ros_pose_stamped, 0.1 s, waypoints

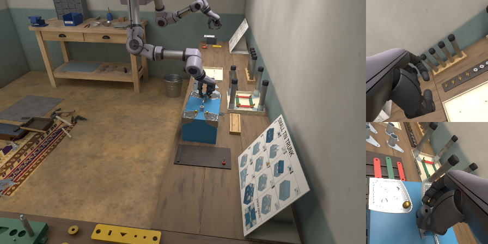R 441 -371 975, 1 -2 -100, 67 74 -1, 29, tips 15 25 124, 22 69 125, 5 69 125, -11 40 66, -27 37 59. L 461 359 1163, 5 0 -100, -100 -8 -5, 7, tips 15 -31 108, 22 -62 109, 5 -43 74, -11 -40 66, -27 -38 59. Base. Camera 491 -1648 1623, -11 83 -55, 99 14 0
right_pose: {position: {x: 0.4413, y: -0.3707, z: 0.9748}, orientation: {x: 0.360, y: 0.933, z: -0.009, w: 0.007}}
right_gripper: {position: 0.0295}
right_thumb: {thumb_x: 0.0153, thumb_y: 0.0248, thumb_z: 0.1241}
right_index: {index_x: 0.0225, index_y: 0.0695, index_z: 0.1251}
right_middle: {middle_x: 0.0050, middle_y: 0.0690, middle_z: 0.1249}
right_ring: {ring_x: -0.0113, ring_y: 0.0402, ring_z: 0.0658}
right_little: {little_x: -0.0270, little_y: 0.0373, little_z: 0.0595}
left_pose: {position: {x: 0.4606, y: 0.3592, z: 1.1627}, orientation: {x: -0.736, y: 0.677, z: -0.018, w: 0.019}}
left_gripper: {position: 0.0072}
left_thumb: {thumb_x: 0.0152, thumb_y: -0.0306, thumb_z: 0.1081}
left_index: {index_x: 0.0223, index_y: -0.0624, index_z: 0.1094}
left_middle: {middle_x: 0.0050, middle_y: -0.0432, middle_z: 0.0740}
left_ring: {ring_x: -0.0113, ring_y: -0.0403, ring_z: 0.0658}
left_little: {little_x: -0.0271, little_y: -0.0379, little_z: 0.0594}
base: {forward: 0.0000, left: 0.0000, turn_left: 0.000}

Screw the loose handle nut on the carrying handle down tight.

right_pose: {position: {x: 0.4421, y: -0.3699, z: 0.9763}, orientation: {x: 0.230, y: 0.973, z: 0.000, w: 0.002}}
right_thumb: {thumb_x: 0.0154, thumb_y: 0.0242, thumb_z: 0.1241}
right_index: {index_x: 0.0228, index_y: 0.0695, index_z: 0.1251}
right_ring: {ring_x: -0.0114, ring_y: 0.0404, ring_z: 0.0655}
right_little: {little_x: -0.0273, little_y: 0.0375, little_z: 0.0593}
left_pose: {position: {x: 0.4609, y: 0.3591, z: 1.1629}, orientation: {x: -0.736, y: 0.677, z: -0.018, w: 0.018}}
left_gripper: {position: 0.0074}
left_thumb: {thumb_x: 0.0153, thumb_y: -0.0313, thumb_z: 0.1081}
left_index: {index_x: 0.0225, index_y: -0.0626, index_z: 0.1094}
left_middle: {middle_x: 0.0050, middle_y: -0.0435, middle_z: 0.0726}
left_ring: {ring_x: -0.0115, ring_y: -0.0402, ring_z: 0.0653}
left_little: {little_x: -0.0272, little_y: -0.0379, little_z: 0.0595}
base: {forward: 0.0001, left: -0.0006, turn_left: 0.000}
